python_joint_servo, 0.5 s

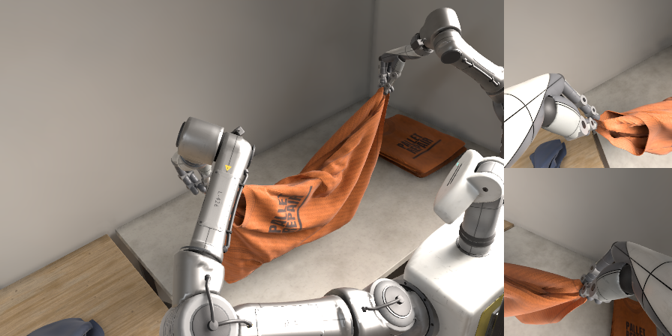R joints 75 78 -18 117 96 -100 63, 545 -293 479, -1 26 -96, 100 2 0, 0, tips 19 51 134, 27 58 137, 4 50 134, -11 51 132. L joints 119 97 -77 118 105 -79 54, 535 335 481, 1 -17 -99, -100 -1 0, 0, tips 18 -48 133, 28 -59 137, 5 -43 130, -11 -50 131. Torso joints 646. Base. Camera -292 746 1195, 67 -44 -60, -60 -80 -8
right.servo_j([1.316, 1.361, -0.318, 2.036, 1.683, -1.741, 1.100])
right.gripper.move(0.000)
right.move_thumb(0.019, 0.051, 0.134)
right.move_index(0.027, 0.058, 0.137)
right.move_middle(0.004, 0.050, 0.134)
right.move_ring(-0.011, 0.051, 0.132)
left.servo_j([2.069, 1.687, -1.343, 2.054, 1.835, -1.384, 0.946])
left.gripper.move(0.000)
left.move_thumb(0.018, -0.048, 0.133)
left.move_index(0.028, -0.059, 0.137)
left.move_middle(0.005, -0.043, 0.130)
left.move_ring(-0.011, -0.050, 0.131)
torso.move(0.646)
base.move(0.000, 0.000, 0.000)

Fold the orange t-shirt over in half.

right.servo_j([1.324, 1.378, -0.331, 2.036, 1.688, -1.733, 1.094])
right.move_thumb(0.024, 0.090, 0.112)
right.move_index(0.018, 0.030, 0.123)
right.move_middle(0.006, 0.040, 0.129)
right.move_ring(-0.011, 0.052, 0.132)
left.servo_j([2.070, 1.691, -1.342, 2.051, 1.842, -1.386, 0.943])
left.move_thumb(0.023, -0.084, 0.113)
left.move_index(0.018, -0.030, 0.123)
left.move_middle(0.006, -0.041, 0.129)
left.move_ring(-0.011, -0.051, 0.131)
torso.move(0.647)
